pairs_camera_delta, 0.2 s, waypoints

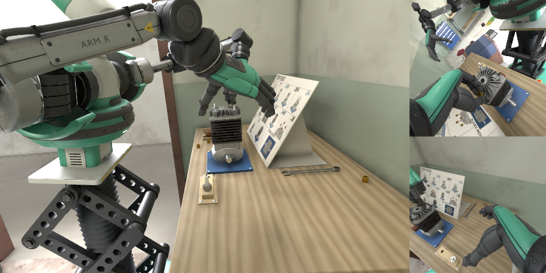R 58 -58 480, 0 61 79, 99 -13 10, 96, tips 15 -17 120, 21 111 121, 4 111 122, -13 112 119, -28 109 99. L 97 -126 808, 9 95 31, 40 -32 86, 8, tips 17 -36 124, 24 -59 124, 5 -59 124, -10 -41 57, -22 -41 52. Base. Camera 347, -9 -95 -30

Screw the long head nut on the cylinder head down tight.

R: position x=+0 y=+1 z=-1 rotation rx=+0.0 ry=+0.0 rz=+0.1 thumb thumb_x=+0 thumb_y=+0 thumb_z=+0 index index_x=+0 index_y=+1 index_z=-1 middle middle_x=+0 middle_y=-1 middle_z=+1 little little_x=+0 little_y=+0 little_z=+1 | L: position x=+0 y=+1 z=-2 rotation rx=-3.1 ry=-27.5 rz=-8.6 grip=+3 thumb thumb_x=+0 thumb_y=+2 thumb_z=+0 index index_x=+0 index_y=-2 index_z=+0 middle middle_x=+0 middle_y=-3 middle_z=+0 ring ring_x=-1 ring_y=+0 ring_z=+0 little little_x=+0 little_y=+0 little_z=+0 | base forward=+0 left=+0 turn_left=+0.0
